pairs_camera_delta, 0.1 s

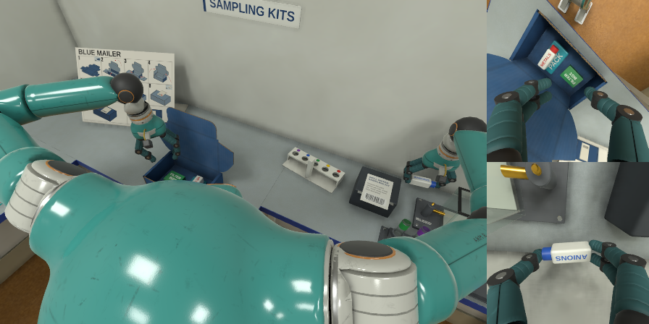R 570 58 855, 7 57 82, -93 -26 26, 67, tips 0 -45 145, 12 39 147, -12 40 147. L -239 -20 806, 14 65 75, -97 24 -2, 50, tips 0 34 145, 12 -33 146, -12 -33 146. Base. Camera 724, -1 -69 -72

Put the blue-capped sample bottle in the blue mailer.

R: position x=-3 y=-17 z=-22 grip=-15 thumb thumb_x=+0 thumb_y=+12 thumb_z=-1 index index_x=+0 index_y=-11 index_z=-1 middle middle_x=+0 middle_y=-9 middle_z=-1 | L: position x=+0 y=+0 z=+0 grip=+1 thumb thumb_x=+0 thumb_y=+0 thumb_z=+0 index index_x=+0 index_y=+0 index_z=+0 | base forward=+0 left=+0 turn_left=+0.0
